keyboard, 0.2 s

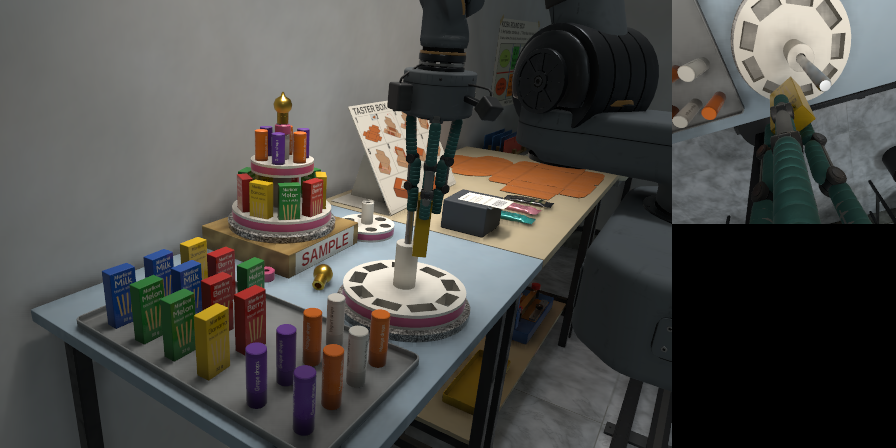R 144 243 759, -1 100 1, 14 -1 99, 26. Base. Camera 447, 1 34 94, 100 -4 0

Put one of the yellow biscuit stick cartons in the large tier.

> d35 f3 w25 q6 x4
